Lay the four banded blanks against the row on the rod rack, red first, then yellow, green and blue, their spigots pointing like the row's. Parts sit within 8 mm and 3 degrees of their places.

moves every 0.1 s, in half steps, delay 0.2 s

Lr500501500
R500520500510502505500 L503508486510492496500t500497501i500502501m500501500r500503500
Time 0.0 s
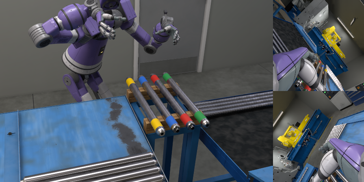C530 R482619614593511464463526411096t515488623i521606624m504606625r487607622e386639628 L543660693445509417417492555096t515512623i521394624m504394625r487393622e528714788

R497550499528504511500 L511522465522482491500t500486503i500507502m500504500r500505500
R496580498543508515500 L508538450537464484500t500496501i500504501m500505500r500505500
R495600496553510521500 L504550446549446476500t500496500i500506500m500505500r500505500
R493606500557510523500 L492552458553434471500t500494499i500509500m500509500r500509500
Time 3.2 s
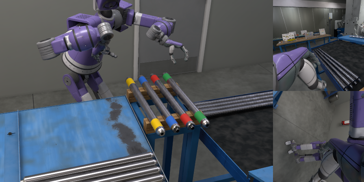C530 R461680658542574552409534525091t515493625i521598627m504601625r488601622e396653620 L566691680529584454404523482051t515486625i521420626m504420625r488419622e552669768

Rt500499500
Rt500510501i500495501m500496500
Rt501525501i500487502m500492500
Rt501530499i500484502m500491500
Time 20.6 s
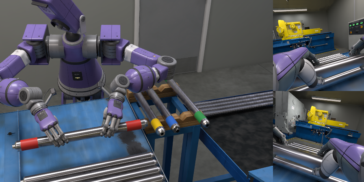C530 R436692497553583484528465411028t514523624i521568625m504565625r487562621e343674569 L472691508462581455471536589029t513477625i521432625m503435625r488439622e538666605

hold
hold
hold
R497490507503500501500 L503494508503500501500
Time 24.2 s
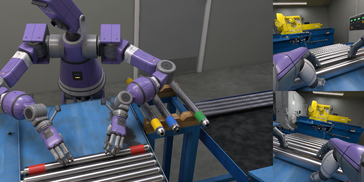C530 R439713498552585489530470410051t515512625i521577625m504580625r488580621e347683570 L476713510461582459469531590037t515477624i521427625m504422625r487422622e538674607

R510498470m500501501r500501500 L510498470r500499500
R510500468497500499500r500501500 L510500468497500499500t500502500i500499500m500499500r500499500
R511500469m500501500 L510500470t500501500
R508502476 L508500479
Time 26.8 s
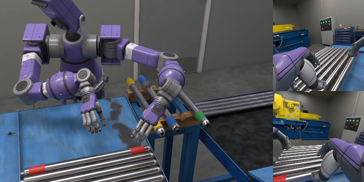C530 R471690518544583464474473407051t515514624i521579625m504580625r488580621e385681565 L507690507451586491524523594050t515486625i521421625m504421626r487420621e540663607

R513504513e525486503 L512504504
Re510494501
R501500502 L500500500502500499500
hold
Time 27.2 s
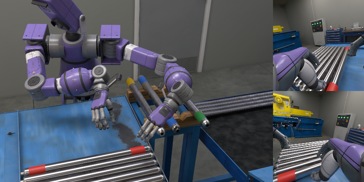C530 R478692524539584462463476410051t515514624i521579625m504580625r488580621e395677566 L513692509450587497537524590050t515486625i521421625m504421626r487420621e538664604

hold
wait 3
L500502500
hold
hold
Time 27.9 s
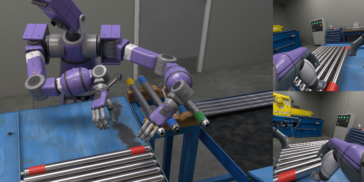C530 R478692524539584462463476410051t515514624i521579625m504580625r488580621e395676566 L513692509451587498537523590050t515486625i521421625m504421626r487420621e538663603

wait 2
B498502498
B494505495
B490508492
B487511489
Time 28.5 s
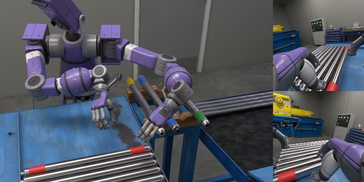C530 R478692524539584462463477410051t515514624i521579625m504580625r488580621e395676566 L513692509451587498537523590050t515486625i521421625m504421626r487420621e538664603

B484514485
L502500499 B480517482
B476520479
B474523477
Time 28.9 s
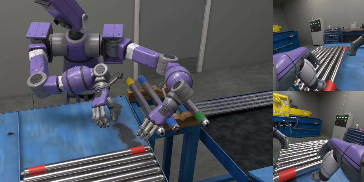C530 R478692528538584461460476411051t515514624i521579625m504580625r488580621e397676572 L512692512451587500540523589050t515486625i521421625m504421626r487420621e540664605

B471526473
B468528471
B465531468
B463533467
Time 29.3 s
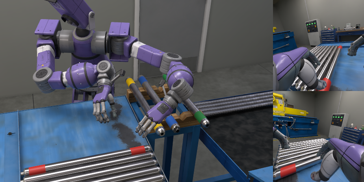C530 R478691535535584458455476414051t515514624i521579625m504580625r488580621e400676585 L512692517451587503545523586050t515486625i521421625m504421626r487420621e545664608

B461535465
B459536463
B458537461
B456539460
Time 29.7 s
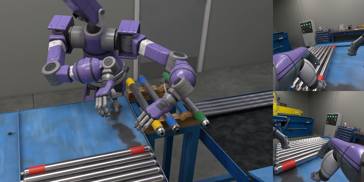C530 R479692546531584455446476419051t515514624i521579625m504580625r488580621e406676603 L511692525451587508554523581050t515486625i521421625m504421626r487420621e553664612

B454542458
B453543457
B453543456
B453543456
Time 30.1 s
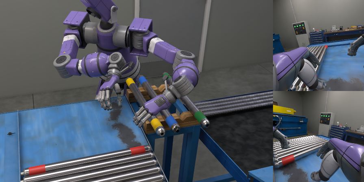C530 R481692559526584452437477426051t515514624i521579625m504580625r488580621e415676624 L510692534452587513563523575050t515486625i521421625m504421626r487420621e563664616

B453543457
B452543457
B452543456
B453542456
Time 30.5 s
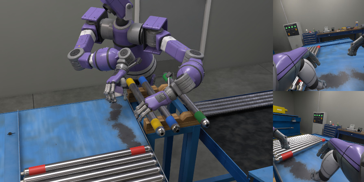C530 R486692573519584449428476434051t515514624i521579625m504580625r488580621e429676645 L511692544455587519572523566050t515486625i521421625m504421626r487420621e574664619

B453542457
B454542458
B456539460
B457538461
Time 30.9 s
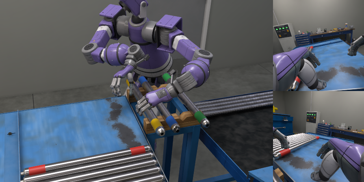C530 R492692586513584447421477444051t515514624i521579625m504580625r488580621e445676665 L513692554457587525579523556050t515486625i521421625m504421626r487420621e585664620

B459537463
B462534466
L499502498 B464532467
B466530469
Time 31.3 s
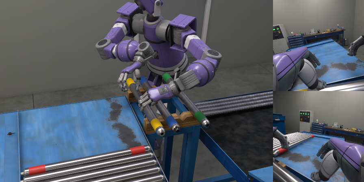C530 R499691597506584446415476453051t515514624i521579625m504580625r488580621e461676681 L517692563460587530585523547050t515486625i521421625m504421626r487420621e595664620

B469528471
B472525474
B474522477
B478519480
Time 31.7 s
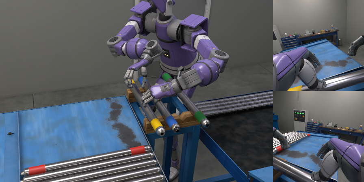C530 R506691605501584446411476461051t515514624i521579625m504580625r488580621e475676692 L521692569463587533589523539050t515486625i521421625m504421626r487420621e604664619

B481516483
B484514485
B487511489
B491508492
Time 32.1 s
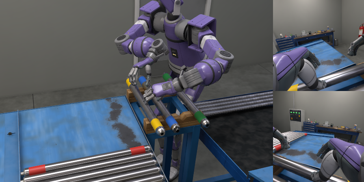C530 R510691610498584446409476467051t515514624i521579625m504580625r488580621e485676699 L523692574465587535591523533050t515486625i521421625m504421626r487420621e609664618

B495504495
hold
hold
hold
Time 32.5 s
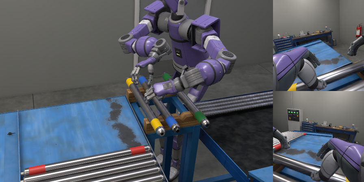C530 R512691612497584446408476469051t515514624i521579625m504580625r488580621e490676701 L524692575466587536592523531050t515486625i521421625m504421626r487420621e611664618

hold
R497510499 L497510499
R491522501e490498506 L491522501
R484538501e480488510 L485538502
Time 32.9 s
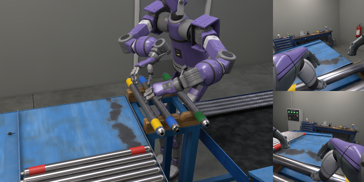C530 R512692612497584446408476469051t515514624i521579625m504580625r488580621e489676702 L524692575466587536592523531050t515486625i521421625m504421626r487420621e611664618

R481546500501500497500e477484512 L482546502
R481554500e482486509 L483554499
R485550498e487490506 L486550497
R488546496e495502503 L489546498
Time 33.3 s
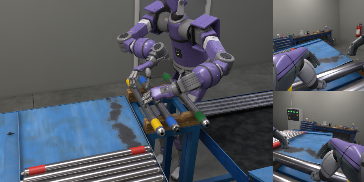C530 R509699612497584446408477469051t515514624i521579625m504580625r488580621e486675703 L521699576466587536592523531050t515486625i521421625m504421626r487420621e609666618

R492538498t500503500i500497500m500497500r500497500 L492538498t500497500i500503500m500503500r500503500
R493528500t500505500i500495500m500495500r500495500 L494526499t500495500i500505500m500505500r500505500
R496520500t500505500i500495500m500495500r500495500 L496518498t500495500i500505500m500505500
Rt500504500i500495500m500495500r500495500 L497508499t500495500i500505500m500505500r500505500
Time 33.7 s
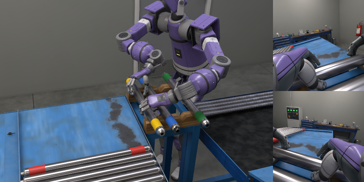C530 R507708611498584446408478469050t515514624i521579625m504579625r488580622e485675704 L519708575466587536592523531049t515485625i521421625m504421626r487420621e606670618

R499502498t500504500i500495500m500495500r500495500 Lt500495500i500505500m500505500r500505500
Ri500495500m500495500r500495500 Lt500496500i500504500m500505500r500505500
R500500500t500504500i500495500m500495500r500495500 Lt500495500i500499500m500506500r500504500
Rt500499500i500501500m500495500r500495500 L500500500t500500499i500499500m500506500r500504500
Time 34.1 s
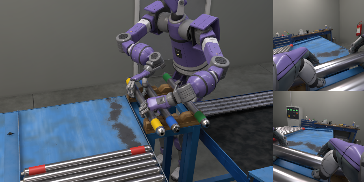C530 R506711611498584446408478469037t515520624i521572625m504572625r488573622e485677705 L518711575466587536592523531036t515479625i521428625m504428626r487427621e605672618

Ri500501500m500495500r500495500 Lm500503500r500504500
Rm500495500r500495500 Lt501485496i500509498m500504498r500504500
Rt501507499i500495499m500499499 Lt502470491i499517496m500507496
Rt502517497i500489498m500497498 L500500500t504461485i499521494m500510495
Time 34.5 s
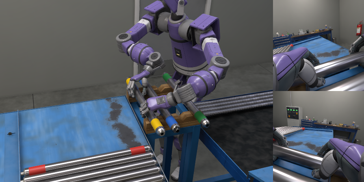C530 R506711611498584446408478469034t515520624i521572626m504567626r488567622e485677705 L518711575466587536592523531034t515478624i521427625m504433626r487432621e605672618

Rt502518496i500489497m500496497 Lm500510496
R500500500t502520495i499488497m500494498 Lt504465486i500521494m501511496r500501500
Rt502523493i499485496m501493497
Rt502525493i499484496 L499494498i499522493
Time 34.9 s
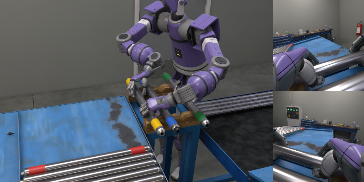C530 R506711611498584446408478469029t515523624i521570625m504566625r488563622e485677705 L518711575467587536592522531027t515473624i521429625m504434625r487435621e605672618

Rt503526492i500483495m501491497r500498500
Rt503527492i500482495
Rt503528491m500491497
Rt503530490i499481495m500491497
R501496502t504534487i499479493m500490496
Rt504536486i499477493m500489496
Ri499477492
hold
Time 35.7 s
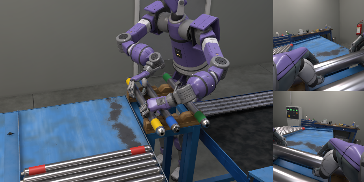C530 R506711611497584446408478469027t514525624i522569625m503564625r488561621e485677705 L518712575467587536592522531024t515472623i520430625m505435625r487436621e605672618

Rm501490496
R498494501 L499490498
R498490501 L499486498
R498480501 L499476498
R501464502 L500460500
R501442502 L500438500
R500416504e491452496 L500412500t505466485i501520494m500509496
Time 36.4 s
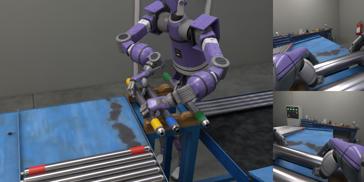C530 R506711611498585447407478469027t514524624i522568625m504564625r488561622e485677705 L518712575467587537593522531025t515473624i520430625m505435625r487436621e605672618

R499396513498496501500t506537485r500495498e486438497 L505392504499498503500
R492406514498490501500e477446508 L505404508499492503500
R480430513497484502500e464466525 L504428514499484503500
R464458511498476504500e454480539 L503456519497476502500
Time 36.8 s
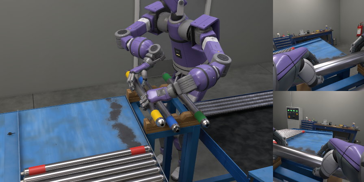C530 R505697611498585447408478468027t514524624i521568625m504564626r488560621e484670704 L518697575466587536592522532025t514472624i521430625m504435625r487436621e606667618

R454472510496468505500e447488550 L499468524495470503500
R446478513496462505500e441494563 L499474532494464506500
R445482514495460503500e445496566 L500480538494462506500
R445482511493460504500e451494564 L500482540494462506500
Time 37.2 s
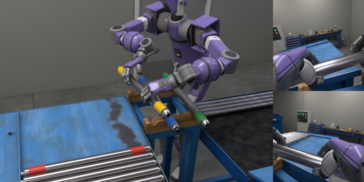C530 R498692611506584445416474452027t514524624i521568625m504563626r487560621e476666711 L517692578459587527584524549025t514472623i521430625m504435625r487436621e616663619

R447482505493458504500e460492556 L497482540494462506500
R447482505493458504500e465484550 L495482541495462508500
R448482504493460504500e473480540 L492482543495462508500
R451482505494460506500e480472529 L491484546494462506500
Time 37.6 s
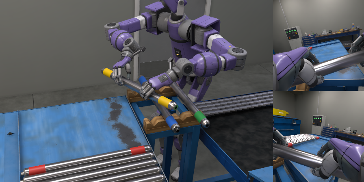C530 R488692611519582447433471431027t514523624i521568625m504563626r487560621e466666723 L515692585451586511567529569025t515473624i521430625m504435625r487436621e626660622

R454478503495462503500e487462517 L489484542494464506500
R461476501495466503500e493458504 L490482537496468505500
R469474500494474502500e498464501 L493482530496474505500
R479476504494482502500e500478496 L498482523498482504500
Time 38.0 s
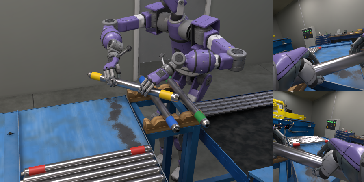C530 R479692610531582451456467417027t514523624i521568625m504563625r487560621e462662729 L512692592447585495545534583025t515473624i521430625m504435625r487436621e626661622

R489474505496490500500e500488500 L501482513498490504500
Re499492498
hold
R500480507498500501500
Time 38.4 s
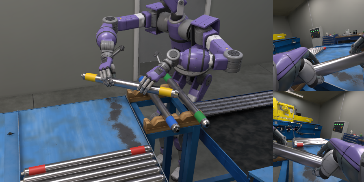C530 R475692609535581453466465413027t514523624i521568625m504563625r487560621e462658729 L510692596446583487534535587025t514473624i521431625m504436625r487436621e621663620

hold
hold
B501499501
B504497503
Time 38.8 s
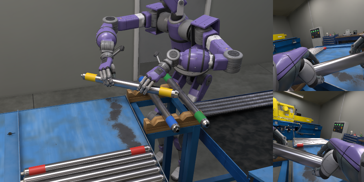C530 R475692609535581453466464413027t514523624i521568625m504563625r487560621e462658728 L510692595446583487534535587025t514473624i521431625m504436625r487436621e621663620

B507494506
B512491509
B516487513
B520484516
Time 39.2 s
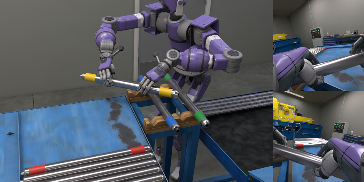C530 R474692608536581453467464413027t514523624i521568625m504563625r487559621e461658727 L510692594446583487533536587025t514473624i521431625m504436625r487436621e620663621

B523481519
B526479521
B530476524
B534473527
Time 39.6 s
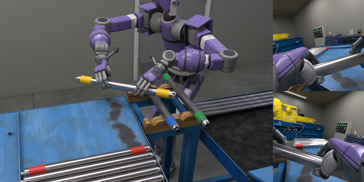C530 R470692602538581455471464411027t514523624i521568625m504563625r487559621e451658721 L506692590447583484529536589025t514473624i521431625m504436625r487436621e615663622

B537471530
B539469532
B541467534
B543466535
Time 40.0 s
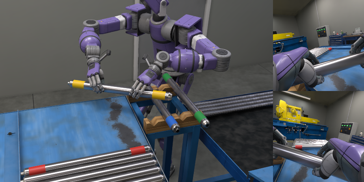C530 R463692592541581458478464409027t514523624i521568625m504563625r487559621e436658710 L500692583448583480522536591025t514473624i521431625m504436625r487436621e607663623

B546465536
B548463538
B550462540
R494480506 B549462540
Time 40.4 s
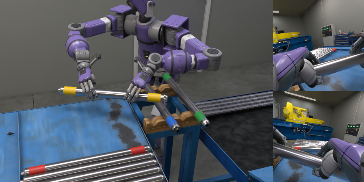C530 R456692579545581463488464407027t514523624i521568625m504563625r487559621e417658693 L493692574450583475512536593025t514473624i521431625m504436625r487436621e596663624

B550461540
B551460541
B551461541
B550462540
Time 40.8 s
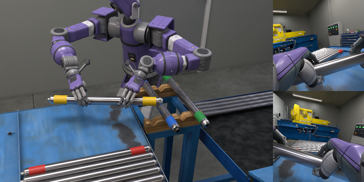C530 R450692562550581468499464407027t514523624i522568625m504563625r487559621e397658672 L487692562454583469501536593025t514473624i521431625m504436625r487436621e584663624

B550461540
B548463538
B546464537
B545465536
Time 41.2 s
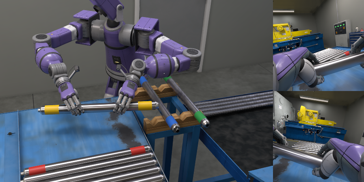C530 R445692545553581475510464407027t514523624i522568625m504563625r487559621e380658648 L482692549458583464490535593025t515473624i521431625m504436625r487436621e571663623

B543466535
B541468533
B538470531
B535473528
